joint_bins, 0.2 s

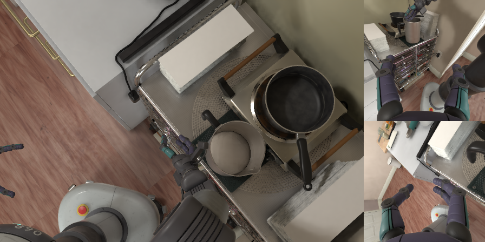R joints 134 20 -19 125 110 -52 -39, 347 -212 957, 63 50 -59, 12 -82 -57, 29, tips 0 -22 96, 8 18 96, -8 18 96. L joints 130 74 14 140 10 -20 -40, 209 95 984, 11 -93 -34, -99 -13 2, 83, tips 0 50 96, 8 -49 97, -8 -49 97. Torso joints 358. Camera 267 -242 1741, 16 3 -99, 22 -98 1

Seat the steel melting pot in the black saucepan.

125 113 135 123 145 146 153 99 128 127 128 128 131 128 128 131 128 125 128 130 128 128 128 127 255 128 128 128 128 128 128 128 128 128 129
